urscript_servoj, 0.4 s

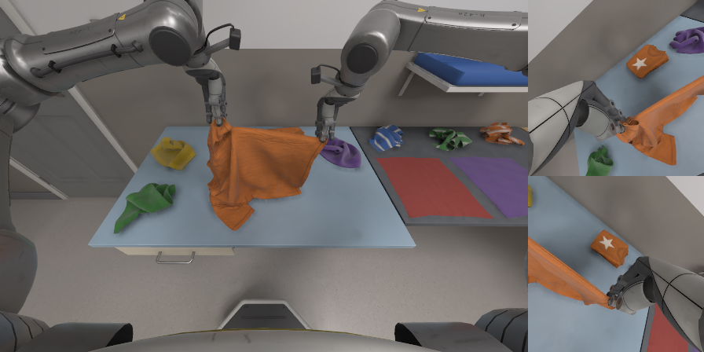R joints 96 67 -77 106 -91 80 -120, 559 -171 1035, -27 -1 -96, 96 -1 -27, 0, tips 18 46 134, 26 56 136, 5 53 135, -11 51 131. L joints 88 57 -56 124 86 -100 84, 560 118 1091, -26 1 -96, -96 -1 26, 0, tips 17 -41 135, 27 -54 136, 9 -55 137, -11 -51 131. Torso joints 644. Base. Head 0 48. Camera 134 -1 1340, 67 0 -75, 0 -100 0
servoj([1.6766, 1.1710, -1.3495, 1.8424, -1.5903, 1.4030, -2.0899]) # right
rq_move(255) # right
set_thumb([0.018, 0.046, 0.134]) # right
set_index([0.026, 0.056, 0.136]) # right
set_middle([0.005, 0.053, 0.135]) # right
set_ring([-0.011, 0.051, 0.131]) # right
servoj([1.5291, 0.9960, -0.9707, 2.1580, 1.5092, -1.7405, 1.4685]) # left
rq_move(255) # left
set_thumb([0.017, -0.041, 0.135]) # left
set_index([0.027, -0.054, 0.136]) # left
set_middle([0.009, -0.055, 0.137]) # left
set_ring([-0.011, -0.051, 0.131]) # left
set_torso([0.644])
set_base([0.000, 0.000, 0.0000])
set_head([-0.0012, 0.8371])

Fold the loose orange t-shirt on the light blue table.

servoj([1.6902, 1.1810, -1.3403, 1.8503, -1.5710, 1.4239, -2.0926]) # right
set_thumb([0.023, 0.085, 0.111]) # right
set_index([0.018, 0.030, 0.123]) # right
set_middle([0.006, 0.042, 0.128]) # right
set_ring([-0.011, 0.051, 0.132]) # right
servoj([1.5503, 1.0025, -0.9524, 2.1523, 1.5554, -1.7573, 1.4666]) # left
set_thumb([0.022, -0.084, 0.111]) # left
set_index([0.018, -0.029, 0.123]) # left
set_middle([0.005, -0.039, 0.128]) # left
set_base([0.000, 0.000, 0.0001])
